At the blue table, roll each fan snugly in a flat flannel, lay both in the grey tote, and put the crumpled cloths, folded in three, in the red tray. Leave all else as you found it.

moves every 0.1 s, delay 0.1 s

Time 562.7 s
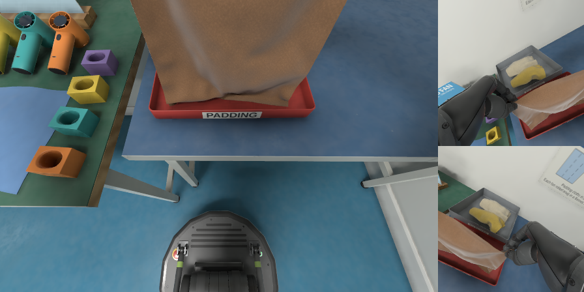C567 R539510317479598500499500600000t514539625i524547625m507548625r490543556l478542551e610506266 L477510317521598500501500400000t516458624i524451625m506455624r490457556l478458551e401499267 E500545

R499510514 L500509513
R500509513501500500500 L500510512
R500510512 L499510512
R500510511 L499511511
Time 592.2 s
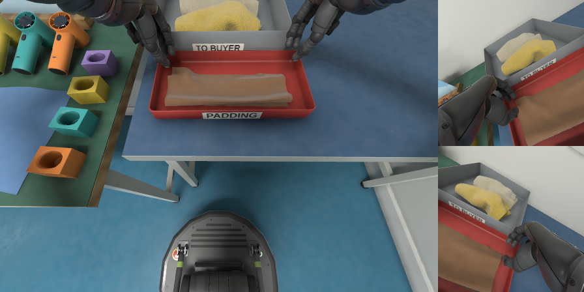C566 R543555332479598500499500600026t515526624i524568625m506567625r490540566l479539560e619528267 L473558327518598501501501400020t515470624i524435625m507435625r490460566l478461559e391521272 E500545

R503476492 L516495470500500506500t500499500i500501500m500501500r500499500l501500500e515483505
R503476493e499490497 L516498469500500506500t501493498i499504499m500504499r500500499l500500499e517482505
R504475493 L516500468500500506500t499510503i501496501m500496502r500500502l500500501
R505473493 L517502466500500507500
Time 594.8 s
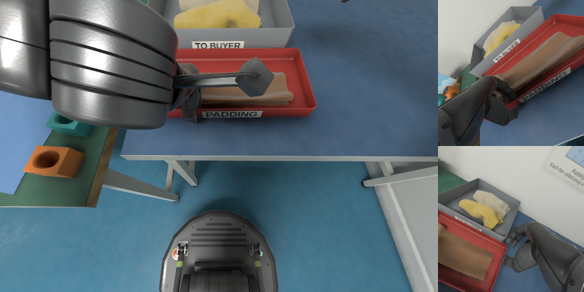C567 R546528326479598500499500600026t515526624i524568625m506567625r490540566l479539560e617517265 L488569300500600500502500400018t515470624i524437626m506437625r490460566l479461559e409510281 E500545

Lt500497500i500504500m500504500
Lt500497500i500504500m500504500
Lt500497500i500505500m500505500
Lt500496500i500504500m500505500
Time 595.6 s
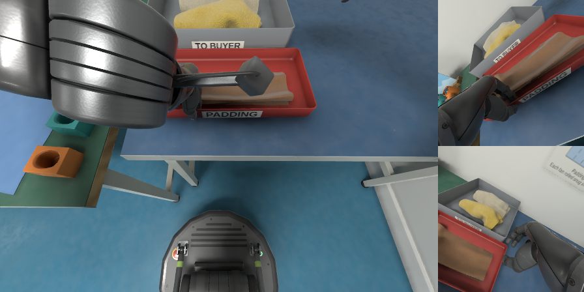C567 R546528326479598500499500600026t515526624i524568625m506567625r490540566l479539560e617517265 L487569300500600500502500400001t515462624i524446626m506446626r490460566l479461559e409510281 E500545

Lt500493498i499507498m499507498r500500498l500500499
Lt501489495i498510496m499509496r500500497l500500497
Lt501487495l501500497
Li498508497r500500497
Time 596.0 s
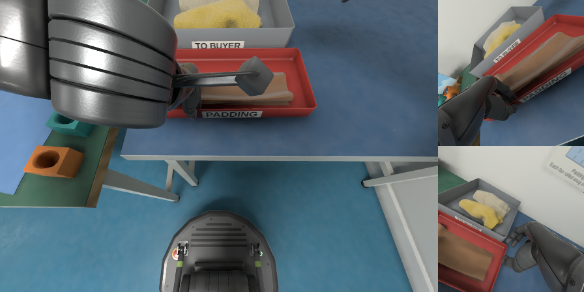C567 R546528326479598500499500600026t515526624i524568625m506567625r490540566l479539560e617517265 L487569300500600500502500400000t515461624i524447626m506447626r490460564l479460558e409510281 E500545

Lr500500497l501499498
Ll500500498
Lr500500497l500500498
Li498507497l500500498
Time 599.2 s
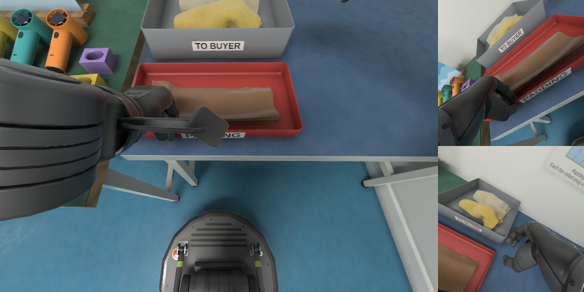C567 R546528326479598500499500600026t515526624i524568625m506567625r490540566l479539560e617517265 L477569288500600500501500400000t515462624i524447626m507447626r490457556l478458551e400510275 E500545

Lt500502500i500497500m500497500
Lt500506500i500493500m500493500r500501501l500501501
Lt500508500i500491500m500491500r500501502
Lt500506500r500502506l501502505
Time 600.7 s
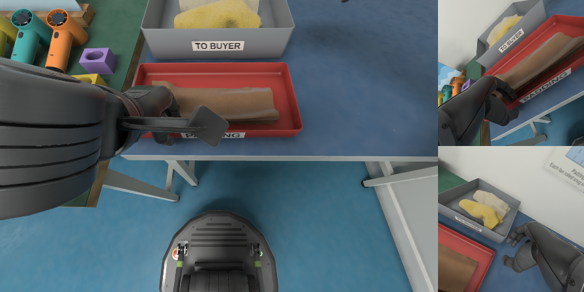C567 R546528327479598500499500600026t515526624i524568625m506567625r490540566l479539560e617517265 L477569288500600500501500400020t515471624i524436626m507436626r490460566l478461559e400510275 E500545

L500480499
R500499499 L500476500
L499474500
L494471503500500498500
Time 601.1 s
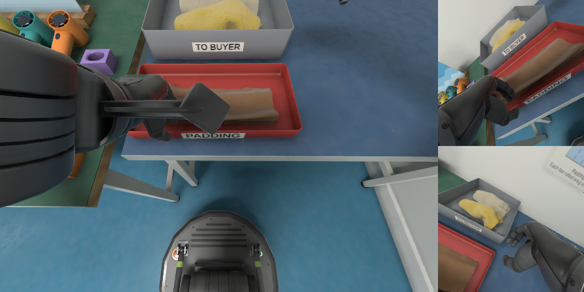C567 R546529327479598500499500600026t515526624i524568625m506567625r490540566l479539560e617517265 L477562288500600500501500400020t515471624i524436626m507436626r490460566l478461559e399507272 E500545

L488470507500500497500
L479468514500500494500
L472466520500500492500e465515472
L466464525500500491500
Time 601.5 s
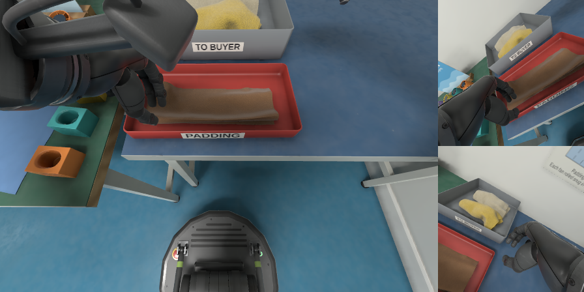C567 R546529327479598500499500600026t515526624i524568625m506567625r490540566l479539560e617517265 L474551291504600500501500400020t515471624i524436626m507436626r490460566l478461559e392507267 E500545

L465463527500500491500
L466463527500500491500
L469464527500500492500
L473464527501500493500
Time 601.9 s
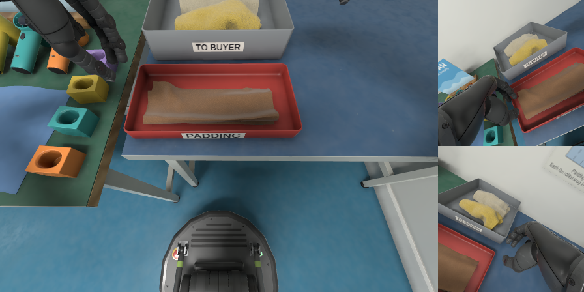C567 R546529327479598500499500600026t515526624i524568625m506567625r490540566l479539560e618517265 L461538301516599500501499400020t515471624i524436626m507436626r490460566l478461559e381514256 E500545

L478465525501499494500
L485470521501499495500
L490477515500500497500
L495487508
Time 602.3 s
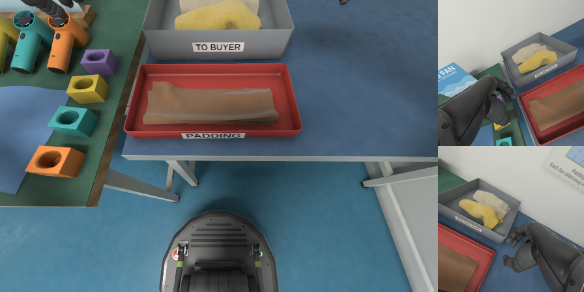C567 R546529327479598500499500600026t515526624i524568625m506567625r490540566l479539560e618517265 L453525311524597500501500400020t515471624i524436626m507436626r490460566l478461559e379516254 E500545

L498494503
Le500497498
hold
hold
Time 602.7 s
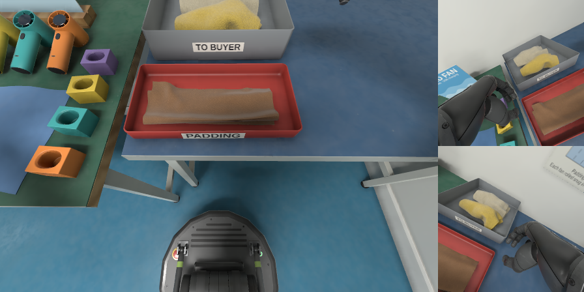C567 R546529327479598500499500600026t515526624i524568625m506567625r490540566l479539560e618517265 L451522313525597500501499400020t515471624i524436626m507436626r490460566l478461559e380515255 E500545

hold
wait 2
L501499498
hold
L501499499
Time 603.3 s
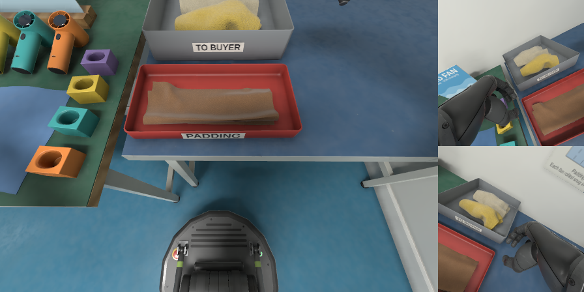C567 R546529327479598500499500600026t515526624i524568625m506567625r490540566l479539560e618517265 L451522313525597500501500400020t515471624i524436626m507436626r490460566l478461559e379515254 E500545

hold
hold
B500498500
B501491500
B503482500
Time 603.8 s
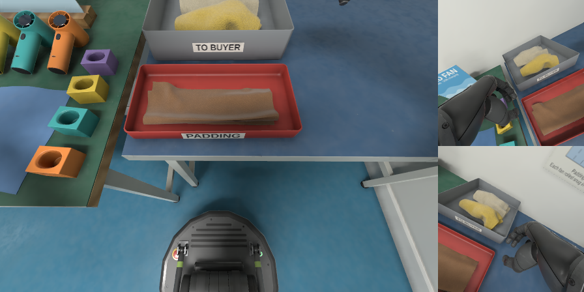C567 R546529327479598500499500600026t515526624i524568625m506567625r490540566l479539560e618517265 L451522314526597500501500400020t515471624i524436626m507436626r490460566l478461559e380515255 E500545

B504472500
L504499500500500500500 B505463500
B506454501
L501498498 B507447501
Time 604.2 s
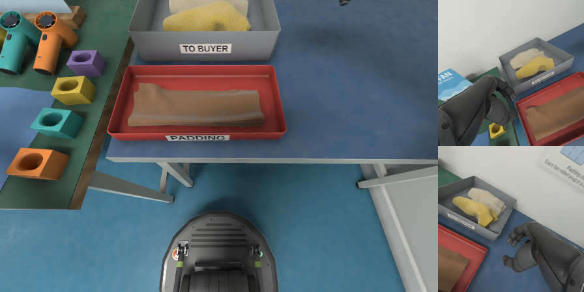C567 R547529327479598500499500600026t515526624i524568625m506567625r490540566l479539560e618518265 L452522314526597500501500400020t515471624i524436626m507436626r490460566l478461559e380514255 E500545

B508441500
B509436500
B509432500
B510430500
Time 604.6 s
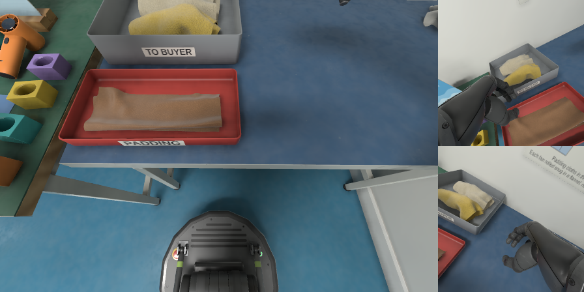C567 R547529327479598500499500600026t515526624i524568625m506567625r490540566l479539560e618518265 L452522314526597500501500400020t515471624i524436626m507436626r490460566l478461559e380515255 E500545

B510429500
B510429500
B509431500
B509435500
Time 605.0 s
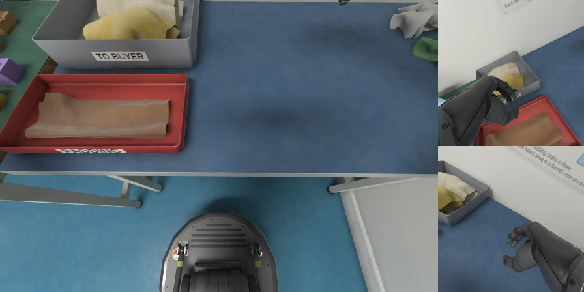C567 R546529327479598500499500600026t515526624i524568625m506567625r490540566l479539560e618517265 L451522313526597500501500400020t515471624i524436626m507436626r490460566l478461559e379515254 E500545

B508439501
B507446501
B506453500
B506461500
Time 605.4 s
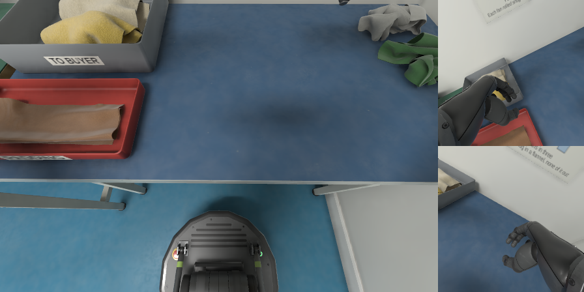C567 R546529327479598500499500600026t515526624i524568625m506567625r490540566l479539560e617517265 L451522313526597500501500400020t515471624i524436626m507436626r490460566l478461559e379515254 E500545

B504469500
B503478500
B502488500
hold
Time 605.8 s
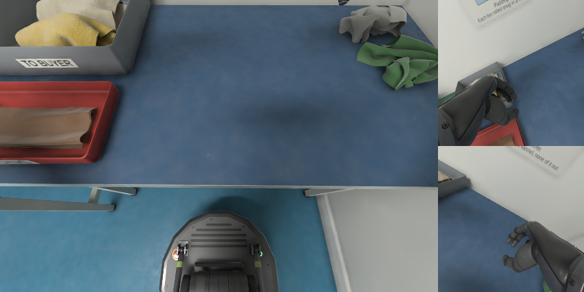C567 R546529327479598500499500600026t515526624i524568625m506567625r490540566l479539560e617517265 L451522313526597500501500400020t515471624i524436626m507436626r490460566l478461559e378515254 E500545

hold
hold
hold
hold
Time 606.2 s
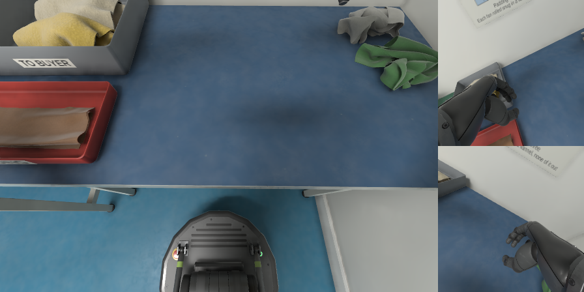C567 R546529327479598500499500600026t515526624i524568625m506567625r490540566l479539560e618517265 L451522313526597500501500400020t515471624i524436626m507436626r490460566l478461559e380515254 E500545

E494492
E476468
E452437
E432410
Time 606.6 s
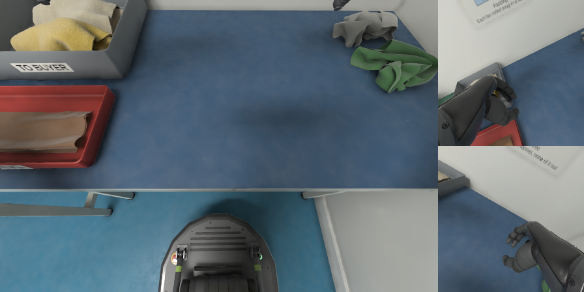C565 R544529327479598499497500600026t515526624i524568625m506567625r490540566l479539560e617518267 L449522312526597500503500400020t515471624i524436626m507436626r490460566l478461559e379515251 E498543

E425401
E435414
E458445
hold
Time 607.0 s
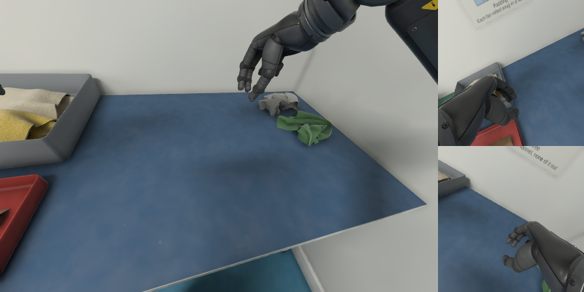C542 R518536330480598494470500596026t515526624i524568625m506567625r490540566l479539560e603524291 L430529290525597507529500404020t515471624i524436626m507436626r490460566l478461559e378522213 E482521

hold
hold
hold
hold
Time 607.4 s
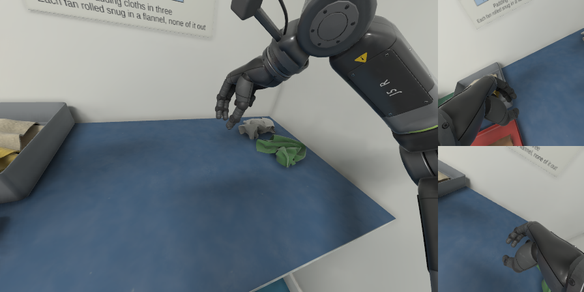C536 R511538330480598493464500593026t515526624i524568625m506567625r490540566l479539560e599526297 L426531284524597509536500407020t515471624i524436626m507436626r490460566l478461559e380524203 E478516

hold
R503499502500504500500t500497500i500503500m500504500
R506500506500508499500t500494500i500506500m500506500
R510502512501514498500
R513504515501518498500
R515505517500520497500
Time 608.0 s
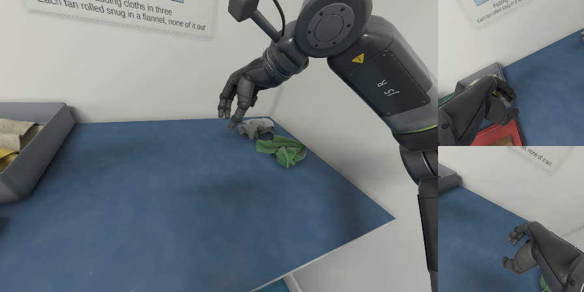C536 R513538332481598495473500596036t515522624i524572626m506572625r490540566l479539560e599526297 L426531284524597509536500407020t515471624i524436626m507436626r490460566l478461559e380524203 E478516

R515505517500520497500
R515506517500520497500
R515507516501521498500
R515508516500521498500
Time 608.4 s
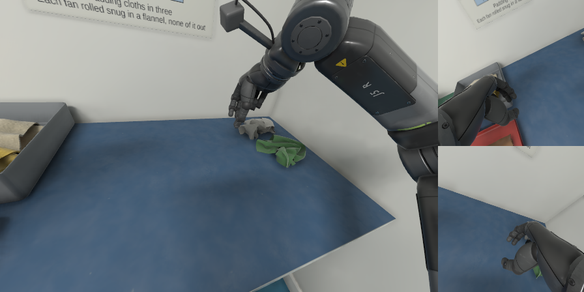C536 R518541339484599499499500600038t515521624i524573626m506573625r490540566l479539560e597525297 L426531284524597509536500407020t515471624i524436626m507436626r490460566l478461559e380524203 E478516

R515508515500521497500
R515508515500520497500
R515509515500520497500
R515509515500521498500e492495502
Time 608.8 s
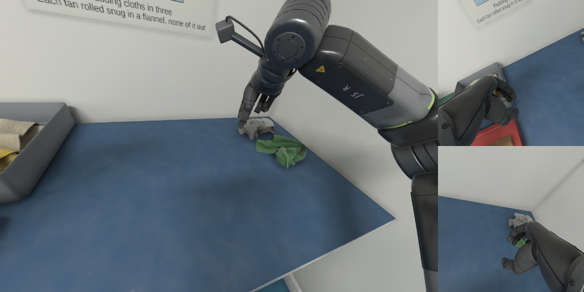C536 R524544346487599503527500596038t515521624i524573626m506573625r490540566l479539560e595524298 L426531284524597509536500407020t515471624i524436626m507436626r490460566l478461559e380524203 E478516

R515510514499521498500e491492501
R515510513499521498500e491490500
R515511513499520498500e489491501
R515511513499520498500e489490500
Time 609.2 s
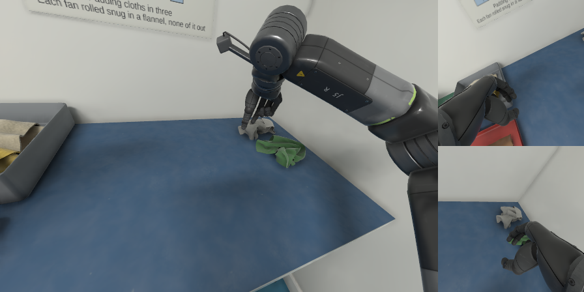C536 R530549352491599505552500585038t515521624i524573626m506573625r490540566l479539560e592522299 L426531284524597509536500407020t515471624i524436626m507436626r490460566l478461559e380524203 E478516

R515511513499520498500e488490500
R515511512499520499500e488490500
R515510512499520499500e488491500
R516511511499521499500e486493502
